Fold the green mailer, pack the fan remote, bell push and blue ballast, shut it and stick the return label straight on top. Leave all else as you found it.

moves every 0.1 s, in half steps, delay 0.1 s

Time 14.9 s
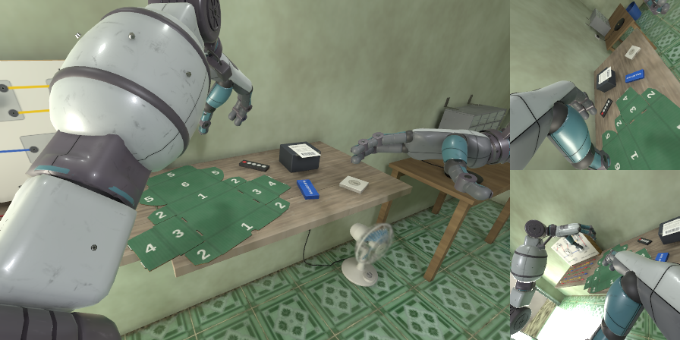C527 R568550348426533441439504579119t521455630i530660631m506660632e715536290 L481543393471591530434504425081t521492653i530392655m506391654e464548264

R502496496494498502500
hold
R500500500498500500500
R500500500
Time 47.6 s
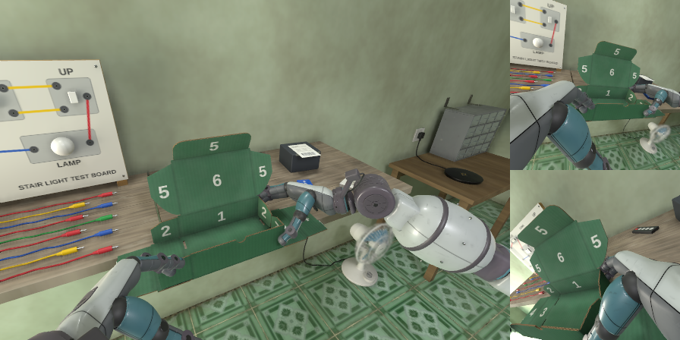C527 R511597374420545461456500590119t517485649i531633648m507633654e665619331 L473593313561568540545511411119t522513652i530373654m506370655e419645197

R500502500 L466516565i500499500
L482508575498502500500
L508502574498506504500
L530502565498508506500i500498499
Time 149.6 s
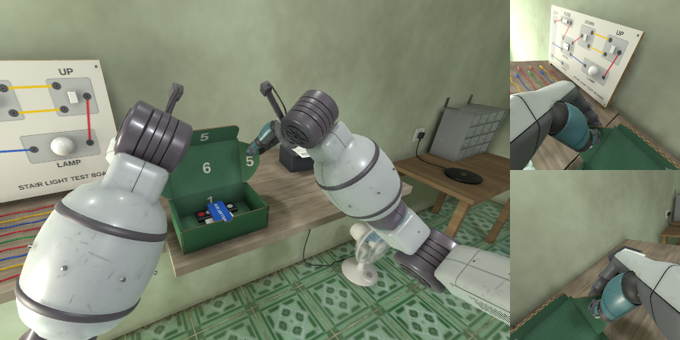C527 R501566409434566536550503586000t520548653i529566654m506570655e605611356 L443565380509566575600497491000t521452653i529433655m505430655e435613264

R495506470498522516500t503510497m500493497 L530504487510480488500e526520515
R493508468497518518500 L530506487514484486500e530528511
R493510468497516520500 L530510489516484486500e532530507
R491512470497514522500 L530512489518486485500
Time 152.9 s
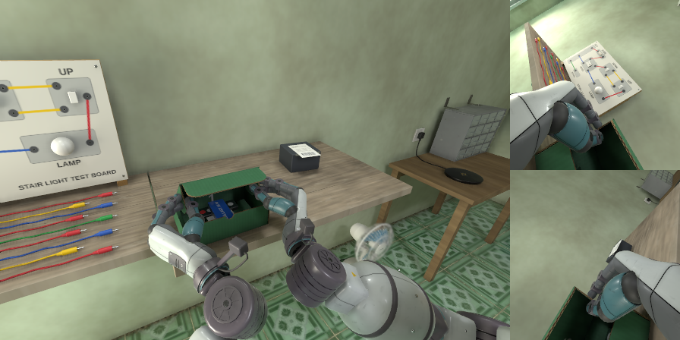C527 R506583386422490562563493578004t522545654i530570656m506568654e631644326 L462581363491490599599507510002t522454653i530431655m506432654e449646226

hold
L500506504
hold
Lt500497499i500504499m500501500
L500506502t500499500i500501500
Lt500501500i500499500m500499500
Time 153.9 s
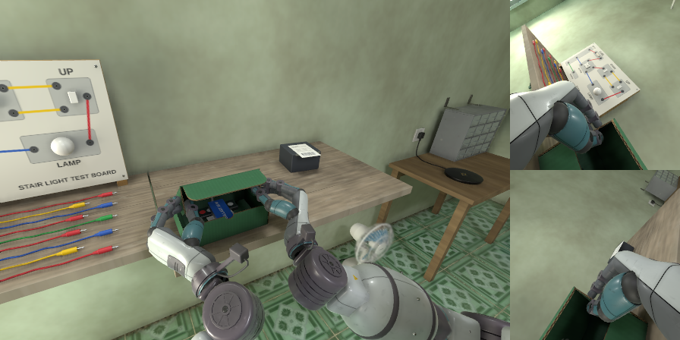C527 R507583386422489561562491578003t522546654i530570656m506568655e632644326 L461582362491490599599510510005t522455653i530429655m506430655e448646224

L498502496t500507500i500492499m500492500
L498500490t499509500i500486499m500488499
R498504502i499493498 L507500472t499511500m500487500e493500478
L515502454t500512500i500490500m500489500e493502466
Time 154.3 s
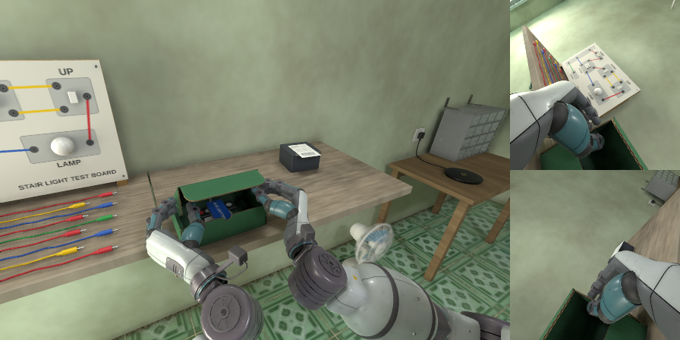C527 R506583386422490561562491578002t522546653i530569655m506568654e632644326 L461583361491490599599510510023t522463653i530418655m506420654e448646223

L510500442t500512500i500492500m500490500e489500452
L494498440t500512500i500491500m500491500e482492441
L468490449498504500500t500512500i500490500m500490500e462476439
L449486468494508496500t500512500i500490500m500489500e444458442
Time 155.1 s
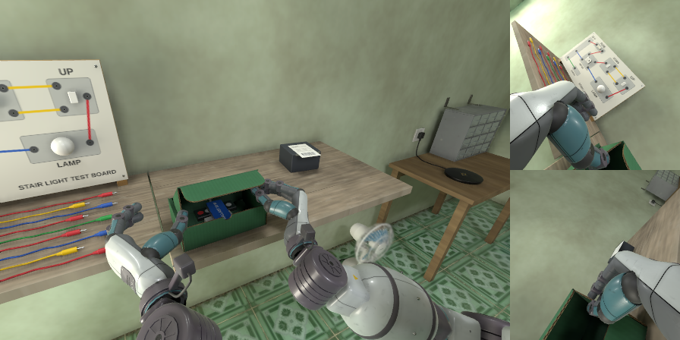C527 R506584386421490561562490578002t522545653i530568655m506568654e632644326 L452578351508504600600504492073t521489653i530395655m506395654e431633207

L460476555462542485500e414374505
L460478555462542485500e424376508
L462480555462542485500e437384518
L468486559462542485500e453398535
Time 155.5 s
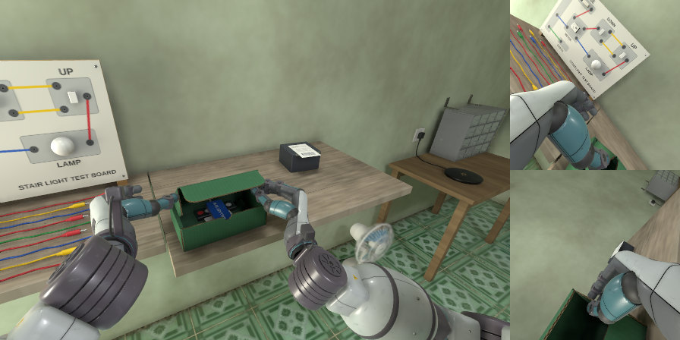C527 R506584386422490561562490578002t522545653i530568655m506568654e632644326 L446574363537525590593488465074t521489653i530395655m506395654e414610208

L476492563462544485500
L486498570460546485500
L498504574459546483500
Ri500495498m501500500 L514512576459548483500
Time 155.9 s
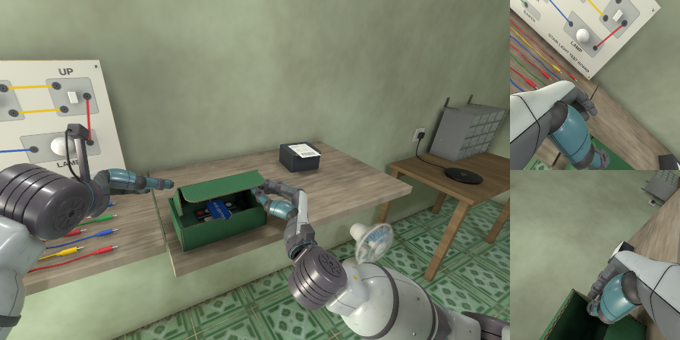C527 R506584386422490561562490578002t522545653i530568655m506568654e632644326 L443574375565540565576466445074t521489653i530395655m506395654e407592219

L528518575461548483500
L540526571460548485500
L550530562460544485500
L559530550466540487500
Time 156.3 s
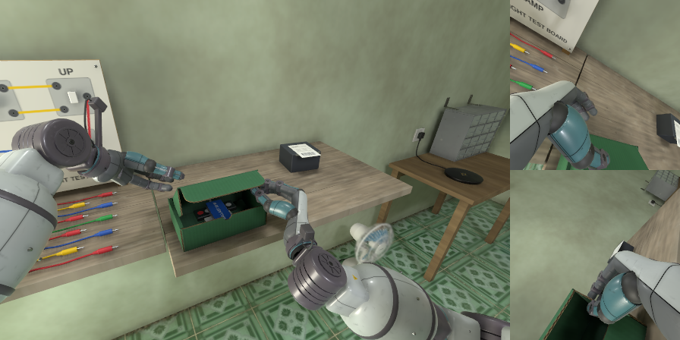C527 R506584386422490561562491578002t522545653i530568655m507568654e632644326 L450578388587543526549440437074t521489653i530395655m506395654e412587247

L561526538474532491500
L559518528486520496500
L553508522494508500500
L542504515500502502500
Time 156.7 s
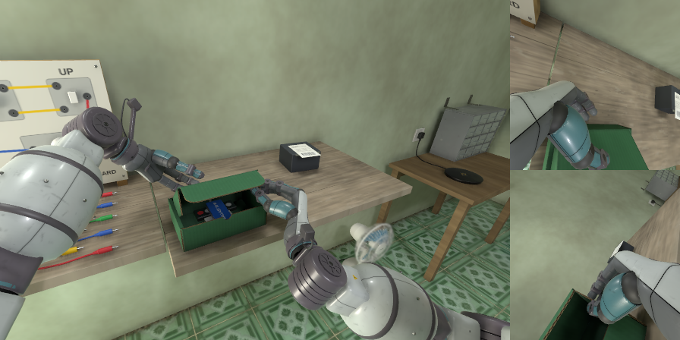C527 R506584386422490561562491578002t522545653i530568655m507568654e632644326 L462583394592539502532428439074t521489653i530395655m506395654e422584268

L528502511
hold
hold
hold
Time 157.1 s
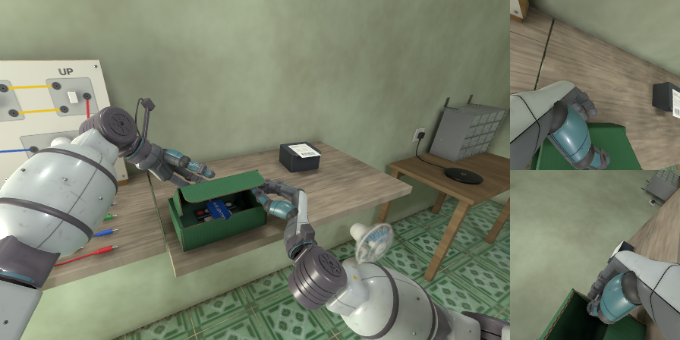C527 R506584386421490561562491578002t522545653i530568655m507568654e632644326 L467583396592540502532428438074t521489653i530395655m506395654e424584271

hold
Rt500503499i500497499 L500500496502500502500
R500502500t500501500i500499500 L500502492504500502500
R502500500t500499500i500501500m500501500 L500502486506500502500
R504500500 L501502482506498502500
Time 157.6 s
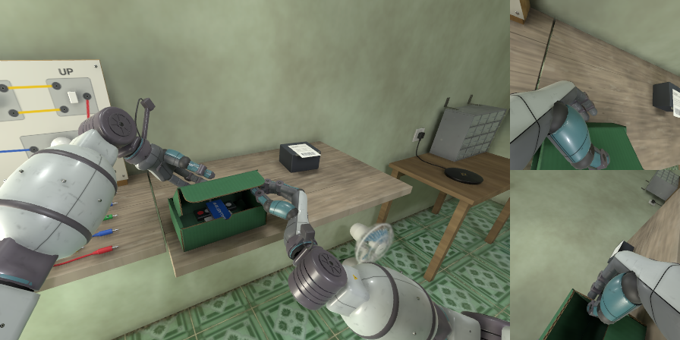C527 R506584386421490561562490578003t522545653i530568655m507568654e632644326 L467583395591541502533429438074t521489653i530395655m506395654e423585269

R508500496t500499500i500501500m500502500 L500502484506498502500e485502478
R512500488i500502500m500502500 L500502490
R523500473t500497500i500504500m500504500
R535500459t500493499i500509499m500508500e531506483
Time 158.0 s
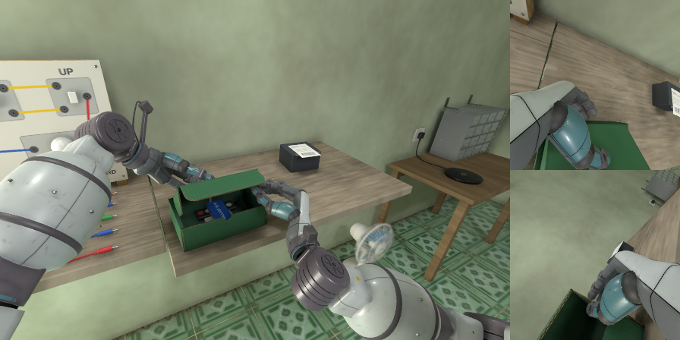C527 R508584385421490561562490578007t522543654i530569655m507570654e634644325 L467584392591542505535432435074t522489653i530395655m506395654e421586265

R551500464t500489499i500512499m500510500e549500483
R561494480t500488500i500512500m499512501e562488490
R564480506502500496500t500489500i500512500m499512500e570472504
R559462528502498490500t500490500i500511500m500512500e569452526
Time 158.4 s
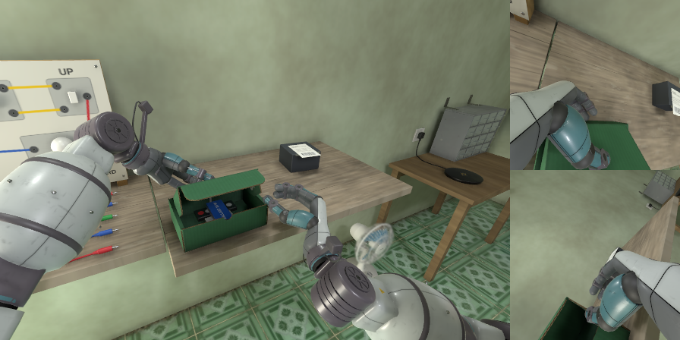C527 R517584378421490561562490578028t522532653i530581654m506581654e643644322 L467584392591542505534432435074t522489653i530395655m506395654e421586265

R537436541503494478500t500489500i500511500m500511500e552430556 Lt498500500
R509414542501490466500t500489500i500511500m500511500e526412583
R475402531503488454500t500489500i500510500m500510500e491406596
R451404519504486446500t500493500i500507500m500507500e453422589
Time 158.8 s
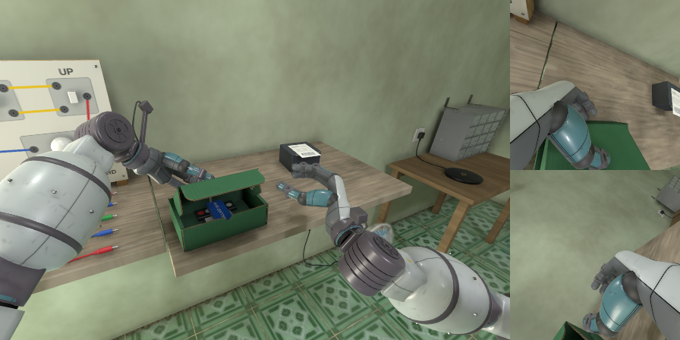C527 R525572385418501558557481580055t521520653i530595655m506595654e654631332 L467583392591542504534432435074t522489653i530395655m506395654e421586265

R432418498504484440500t500497500e429424586 Lt498500499
R421436480504484438500e417414588
R415454465506484436500e411406583
R415468457506484436500e406406573
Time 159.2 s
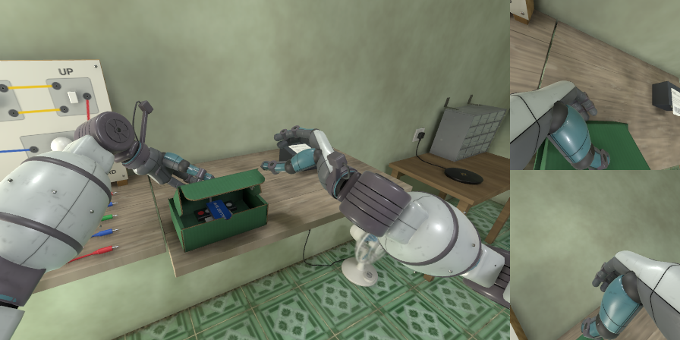C527 R513556385420532550536460584068t521513653i530602655m506602654e642614350 L468583392591542504534432435075t522490653i530395655m506395654e421586265

R417484453504482438500e406410559
R423496456502482440500e410414549
R433512466504484444500e423428534 Lt498499500
R445526478503488454500e439450522
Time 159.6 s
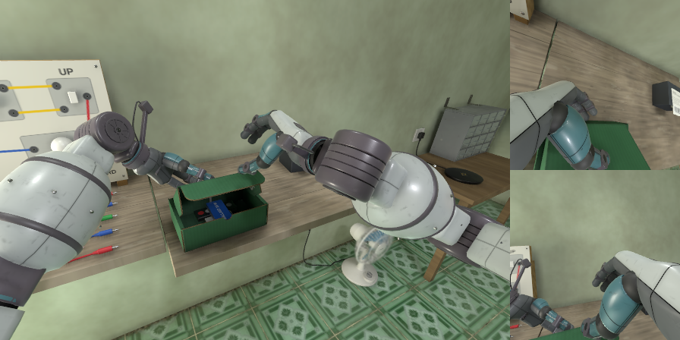C527 R496554376435563543505447585068t521513653i530602655m506602654e623596363 L467584392591542504534432435075t522490653i530395655m506395654e421586265

R464540493501492472500e470480507 Lt497499501
R480548503498496486500
R490546516
R489544522
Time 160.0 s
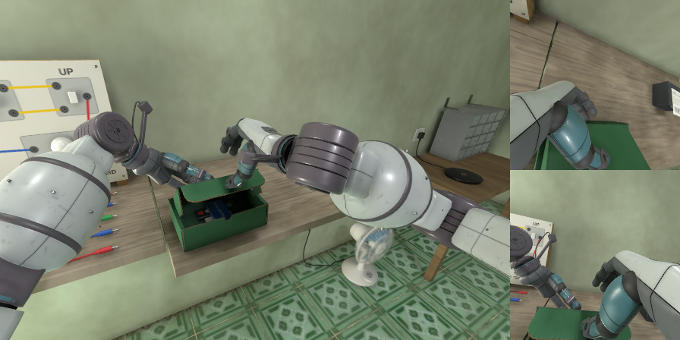C527 R489561374449576541488447584068t521513653i530602655m506602654e615590366 L467584392591542504534432435074t521489653i530395655m506395654e421586265

R485538526 L500500500502500502500t499500500
R485538526e512516494 L502502498506500504500
R492540516t500502501 L504504494514500508500
R498542506 L506506490520500511500t500501499
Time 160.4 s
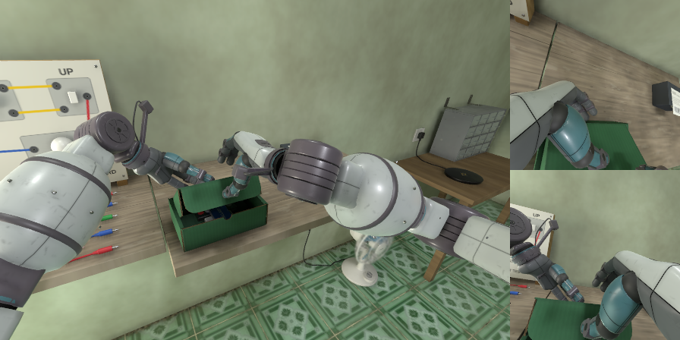C527 R486569378450577540487448584070t521512653i530602655m506602654e616594364 L467583392590543505535433434073t520488654i530395655m506395654e420586264

R502542496t500504501 L506506488524500513500
R504536492t500504500 L506506490524502513500
R510524484e514512494 L504506494518500509500t501500500
R517508478502500500500t500503500e514504498 L504506496512500504500
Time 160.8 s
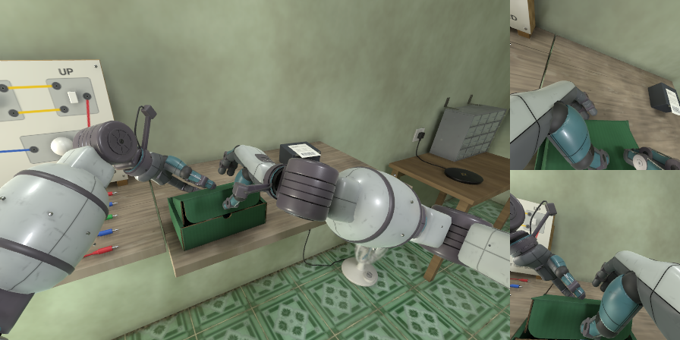C527 R487577377450577540487448584069t521513654i530602655m506602654e619599362 L468585390586549512541448425075t521489653i530395655m506394654e418589258

R530494485506500500500t500501500e526496499 L504506496514500506500
R544490503510502498500t500499500e542492499 L506508494518500509500
R561490536514504496500e568484498 L506510494526500513500t497499500
R570494566516506494500e588480497 L508514492532500517500t496499500
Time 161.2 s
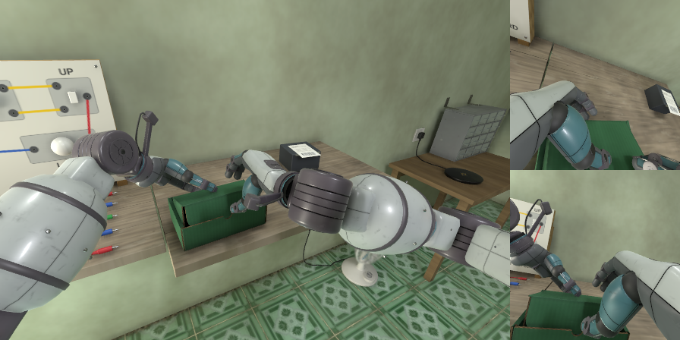C527 R492577375450575543487444582067t521515654i530602655m506602654e624598362 L468585390584552517543458420075t524490653i530395655m506394654e417592254

R574498582520506495500e598480489 L506516492532500517500
R573502586520506495500e600482485 L506514492530500515500t496498500
R573506586520506495500e599482481 L504510496520500511500t495500500
R575510586520506495500e595486475 L500504500510500506500
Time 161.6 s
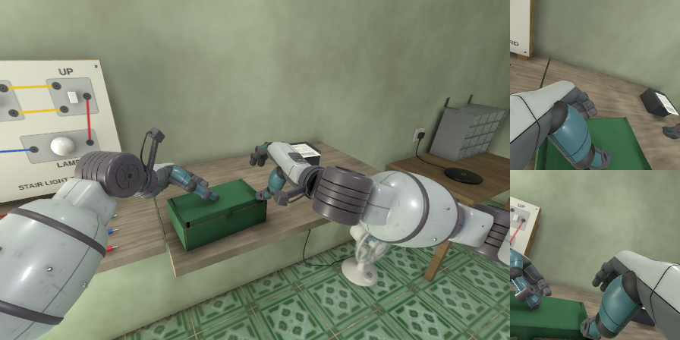C527 R507576391455571555488435575069t522513654i530602655m506602654e643594360 L469587389577556529546480414074t523488653i530395655m506395654e416597246

R575514584522504495500e589486471 L496490506504504504500t495501500
R575516584522504497500e583486468 L492482506502508506500
R573516584520506497500e575488470 L484474506502518516500t498500500
R573516584520506495500e567488470 L476468501499530528500t502500500
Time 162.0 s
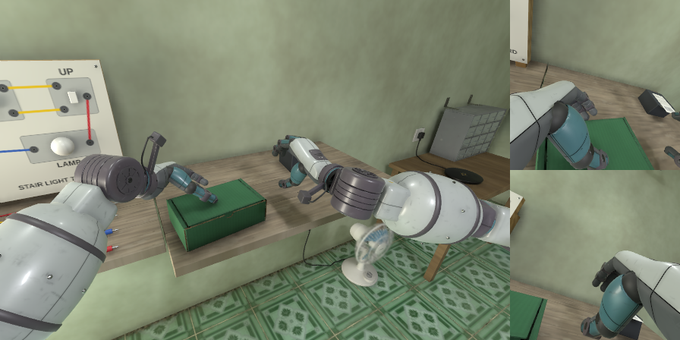C527 R523578409460563566488425564068t522514654i530602655m506602654e662591354 L469586389576559529545486412074t518489653i530395655m506395654e415597246

R573516584522506495500e561488470 L472468495499538536500t503500500
R575518584522506495500e555490470 L472468489499544542500
R575518584522506495500e549492471 L472468485499546544500
R574518582520506497500e541496475 L474468485497546544500
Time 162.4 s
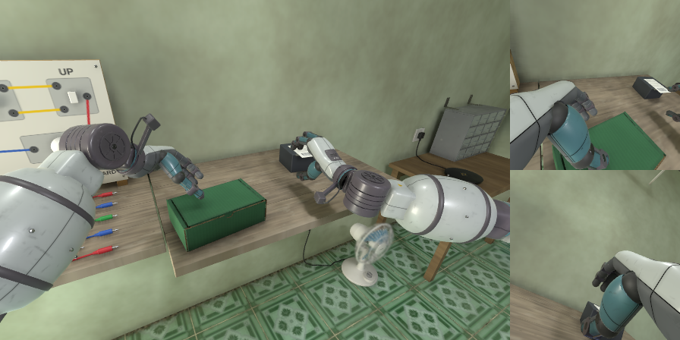C527 R539581427465554577487416553068t522514654i530602655m506602654e674589348 L463581387565575512524494403074t521489653i530395655m506395654e414586253

R566516574518504497500e531498479 L474470485497546544500
R556514562516504496500e520500485 L472470483497546546500
R535506539 L470470483499546546500
R515502518504502500500 L472470485499546544500
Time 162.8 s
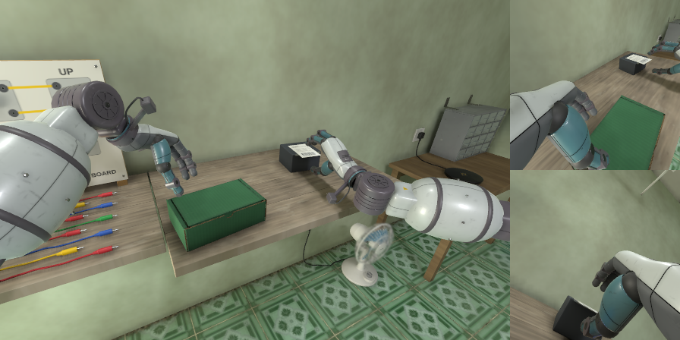C527 R553584443469544584486410542068t522514654i530602655m506602654e682588344 L457576383538592493493495400074t521489653i530395655m506395654e415574260

R504498506 L472472485497546544500
L472474485497544542500
L480478487497534534500
L486484492497524524500
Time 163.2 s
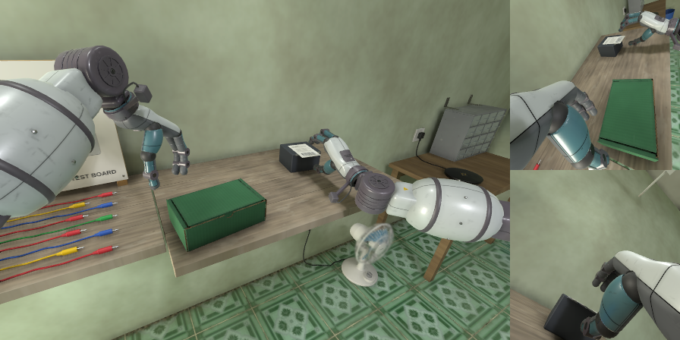C527 R555584445470543585486410540068t522514654i530602655m506602654e682588343 L449570380505599485464488407074t521489653i530395655m506395654e416563266

L492492496500512512500
hold
hold
R500500500
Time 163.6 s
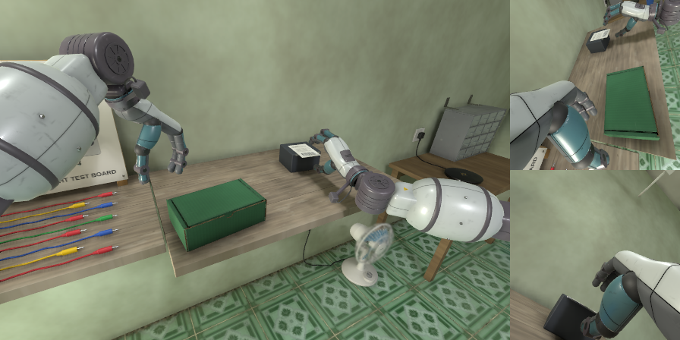C527 R555584445470543585486410540068t522514654i530602655m506602654e682588343 L447568378492598485456483412074t521489653i530395655m506395654e417560268

Rt500501500i500498500m500498500 Lt500499500i500502500m500502500
Rt500505500i500495500m500495500 Lt500495500i500505500m500505500
R500502502 L500498500t500492500i500508500m500508500
Rt500504500i500495500m500495500 L500500500t500489500i500510500m500510500
R498502502t500504500i500495500m500495500 Lt500497500i500502500m500501500
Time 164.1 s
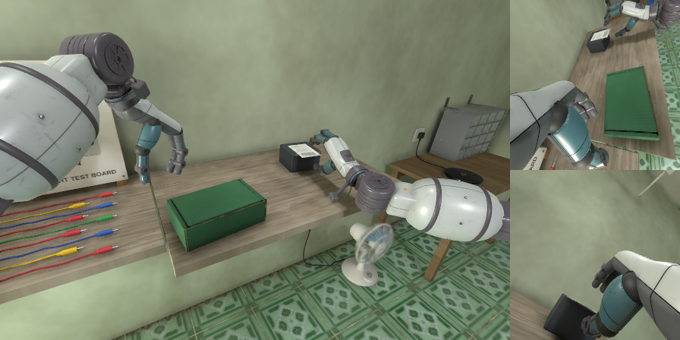C527 R555584445470543585486410540061t522517654i530598655m506598654e682588343 L447568378492598485456483412066t521485653i530399655m506399654e417560268

R498502502t500504500i500495500m500495500 Lt500502500i500501500m500501500
R498502504t500504500i500495500m500495500 Lt501500500i500502500m500502500
R500504506t500504500i500495500m500495500 Lt500496500i500504500m500504500
R498506512t500504500i500495500m500495500
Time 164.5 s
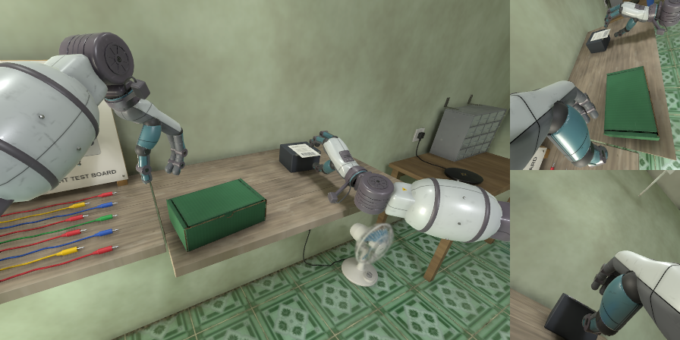C527 R555584446470543585486410540051t522521654i530592655m506592654e682588343 L447568378492599485456483412058t521482653i530404655m506403654e417560268

R493510518t500505500i500495500m500495500 Lt500494500i500504500m500502500
R491512526t499505500i500495500m500495500 Lt500499500i500501500m500501500
R489512526t499505500i500495500m500495500
R491510522t500505500i500495500m500495500 Lt500501500
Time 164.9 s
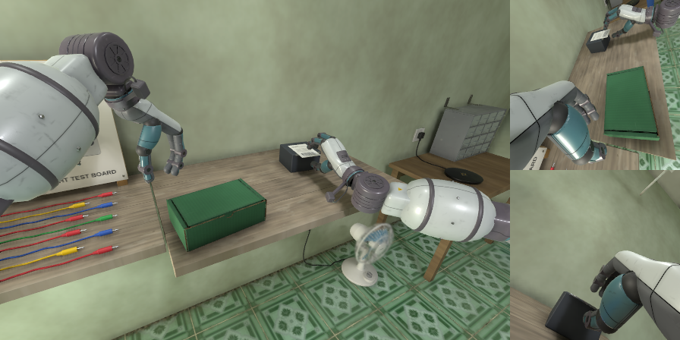C527 R554586449470543585486410540039t522527654i530586655m506586654e679590344 L447568378492599485456483412048t521476653i530408655m506407654e417560268

R496506512t500506500i500495500m500495500 Li500499500
R498504506t500506500i500495500m500495500
Rt500506500i500495500m500495500
Rt500506500i500495500m500495500
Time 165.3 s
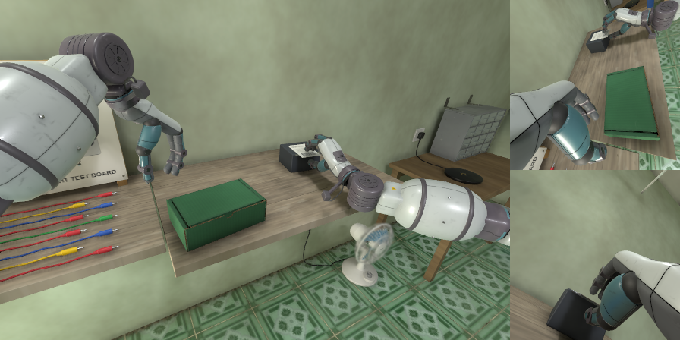C527 R553588452470543585486410541026t521533654i530580655m506580654e677591345 L447568378492599485456483412050t521477653i530407655m506407654e417560268

Rt500506500i500495500m500495500
Rt500506500i500495500m500495500
Rt500506500i500495500m500495500
Rt500506500i500495500m500495500
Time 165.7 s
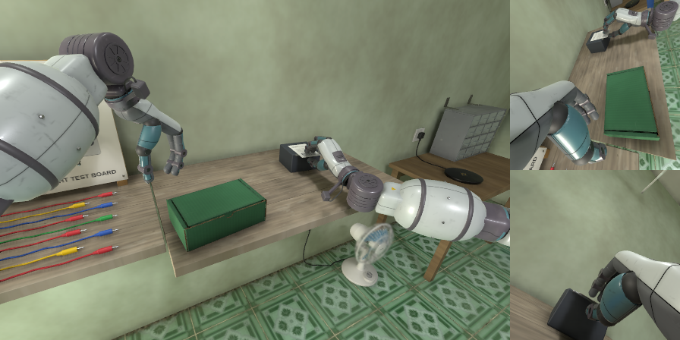C527 R553588452470543585486410541013t522540654i530573655m506573655e677592345 L447568378492599485456483412050t521477653i530407655m506407654e417560268

Rt500506500i500494500m500495500
Rt500506500i500494500m500495500
R500498500t500506500m500498500
Rt500507497i500495498m500498498
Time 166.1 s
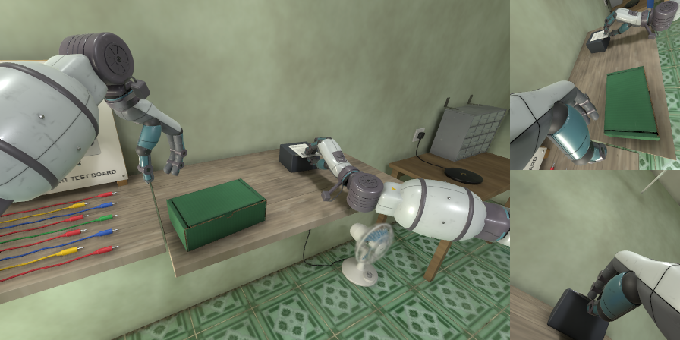C527 R553588452470543585486410540002t522546654i530568655m506568655e677592345 L447568378492599485456483412050t521477653i530407655m506407654e417560268

R500494500t501514495i499492496m500496497
R500488498t502517492i499488494m500494496e506486502
R502474494t502516494
R502464492i500487495m501493497
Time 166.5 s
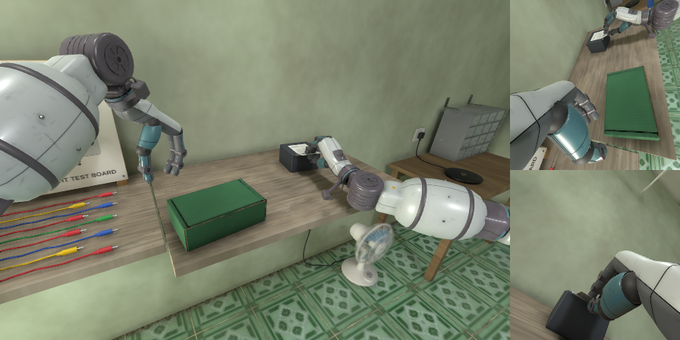C527 R552586453470543585486410540000t522550653i530567655m506568654e677591346 L447568379492598485456483412050t521477653i530407655m506407654e417560268

R504452490
R504444494
R502442496t501514495
R502442496e506470506
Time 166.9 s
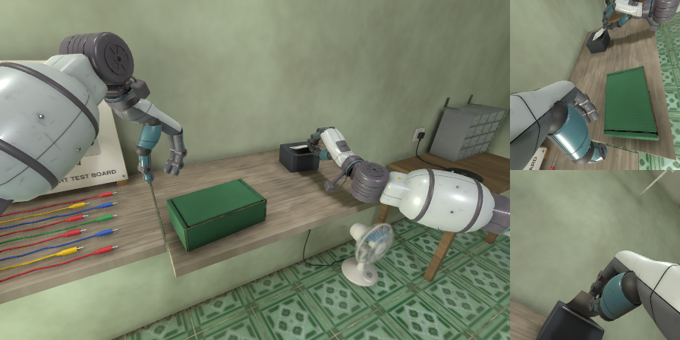C527 R553577451470543585486410540000t522551652i531566654m506567654e678587346 L447568378492599485456483412050t521477653i530407655m506407654e417560268

R502452496
R502466496
R500486498
hold
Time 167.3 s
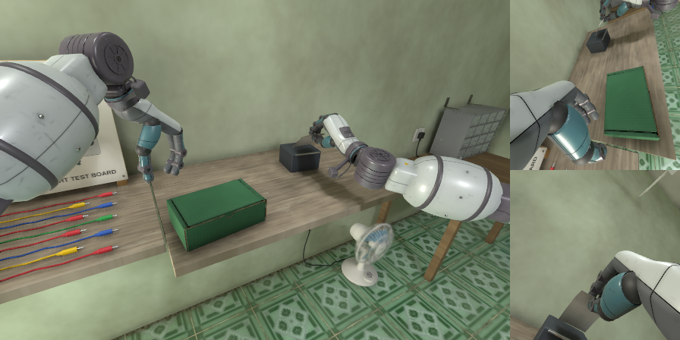C527 R554567450470543585486410541000t522551652i531566654m506567654e679582347 L447568378492599485456483412050t521477653i530407655m506407654e417560268

hold
hold
R486496488502498500500
R473494471
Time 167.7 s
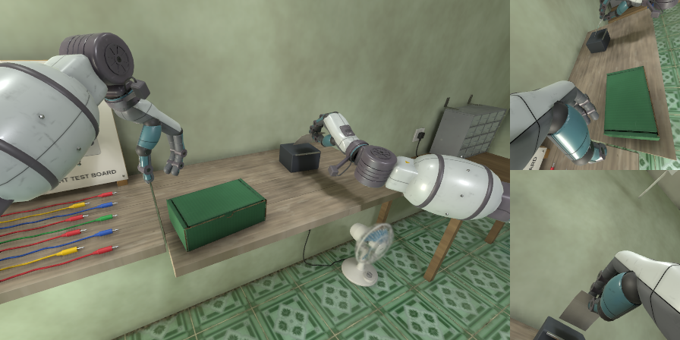C527 R554567450470543585486410541000t522551652i531566654m506567654e679582347 L447568378492599485456483412050t521477653i530407655m506407654e417560268

R453490451500496500500e482504511
R438488436500494500500e476504515
R428490430500492498500e467508519
R426496428500492500500e461516519
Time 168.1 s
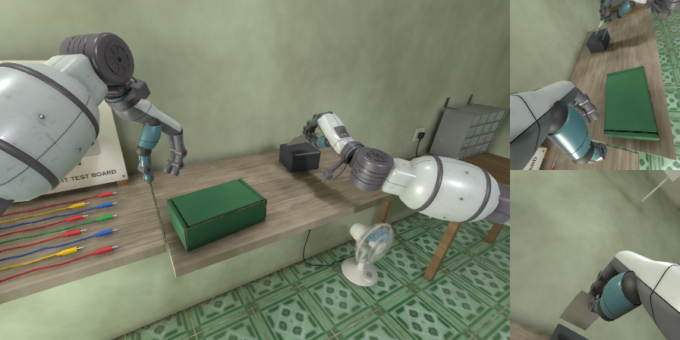C527 R545565441468542585485409539000t522551652i531566654m506567654e676583349 L447568378492598485456483412050t521477653i530407655m506407654e417560268

R428498426500492500500e457518519
R428498426500492500500e453520519
R428500426500492500500e449520518
R426500426500492500500e445520518
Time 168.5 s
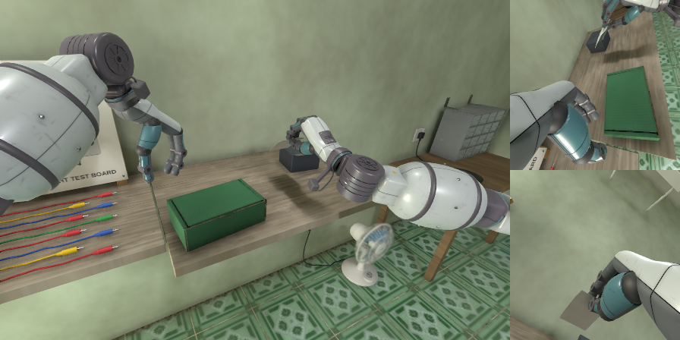C527 R530564426463542583483409538000t522551652i531566654m506567654e667587353 L447568378492598485456483412050t521477653i530407655m506407654e417560268

R426500426500492500500e441520518
R426502426498492500500e437522518
R428502426498492500500e433522518
R428498428500492500500e431522516
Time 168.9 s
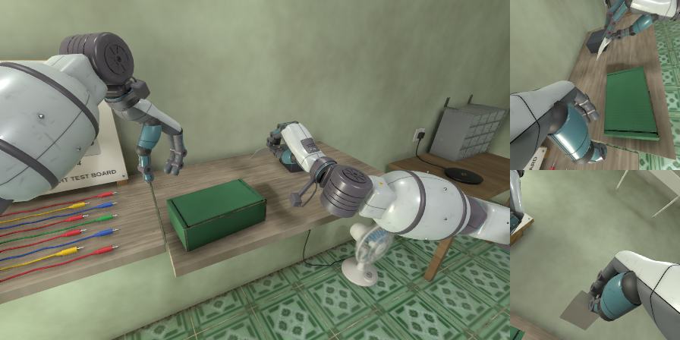C527 R514564410459542581481409538000t522551652i531566654m506567654e655591357 L447568378492598485456483412050t521477653i530407655m506407654e417560268

R428498426500492500500e427520516
R428498426500492500500e424518514
R428498426500492500500e420520510
R428496428500492500500e420518508
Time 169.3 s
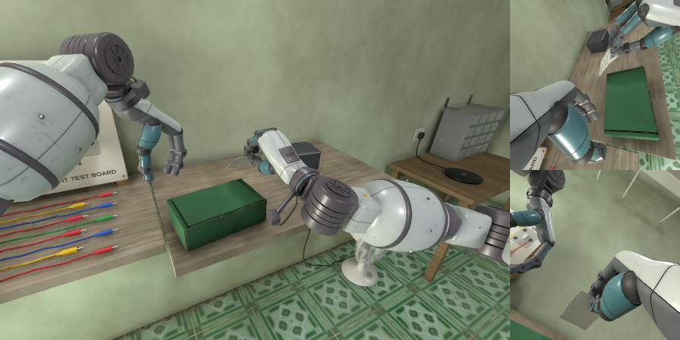C527 R499564395454543578479410537000t522551652i531566654m506567654e641595360 L447568378492598485456483412050t521477653i530407655m506407654e417560268

R434498432500494500500e424514506
R444498442500494500500e434510504
R463500463e456508503
R481502481e478504501
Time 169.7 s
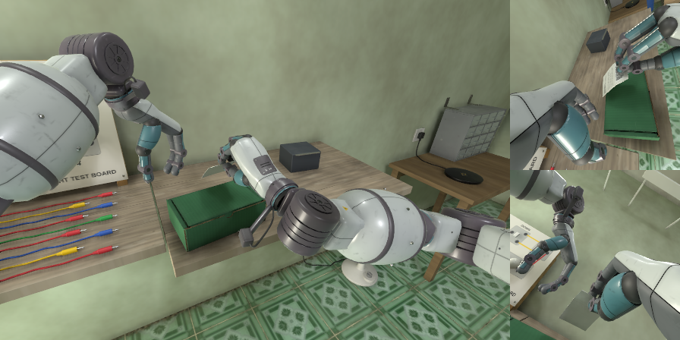C527 R485564381451543576477410536000t522551652i531566654m506567654e625599362 L447568378492598485456483412050t521477653i530407655m506407654e417560268

hold
hold
hold
R500500500
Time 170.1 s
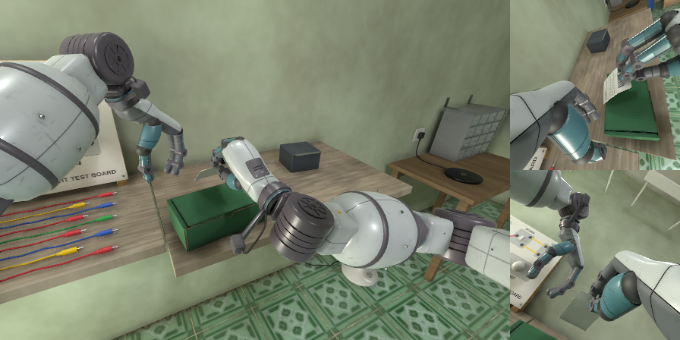C527 R483564379450543576477410536000t522551652i531566654m506567654e622599362 L447568378492599485456483412050t521477653i530407655m506407654e417560268

R500502500
R498508498
R498518498500502500500
R496532496500504500500
R496540496500506500500
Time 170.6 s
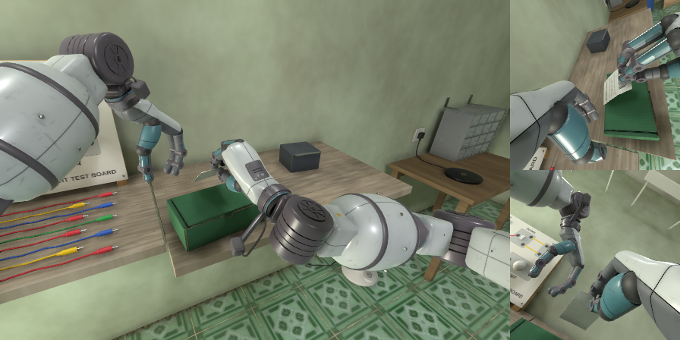C527 R482565378451543576477410536000t522551652i531566654m506567654e622600361 L447568378492599485456483412050t521477653i530407655m506407654e417560268

R496540496t501513496m500493497e496520490 L504502502
R500534496e502514492 L512504502
R504530494e506514492 L534512507500498500500
R508530490e508516492 L556518514500494500500
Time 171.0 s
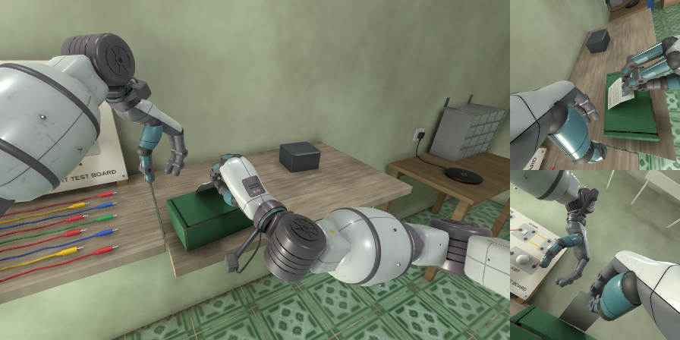C527 R482573377453543577478410536000t522550653i531565654m506567654e621605359 L448568379492599485456483412050t521477653i530407655m506407654e417560268

R508532488e510516490 L573524518500492500500
R508532490e510516490 L577526520500492500500
R506530492e508514490 L574530516500492500500
R504526494e506512492 L560536514500494500500
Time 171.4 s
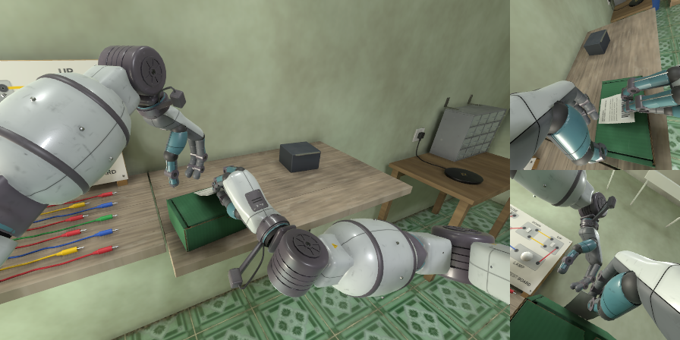C527 R483580375453543577478410536000t522550653i531565654m506567654e623608357 L461573382493598484460483410050t521477653i530407655m506407654e420562272

R502516496 L538542509500496500500
R500508498 L518544505
L506540500e496516492
L500534500
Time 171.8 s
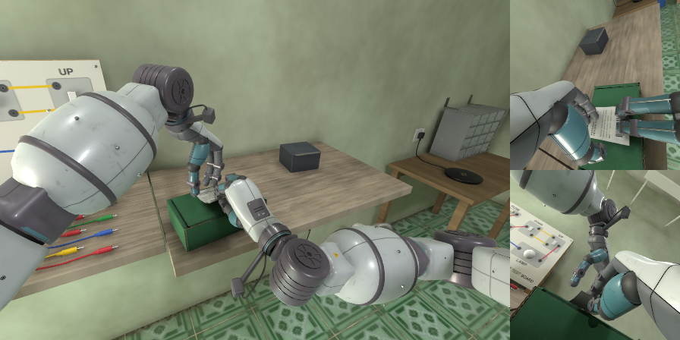C527 R484583375453543577478410536000t522550653i531565654m506567654e624610356 L470581384493598483464482409050t521477653i530407655m506407654e422567275

L498524500
L498522498
hold
Li500497501
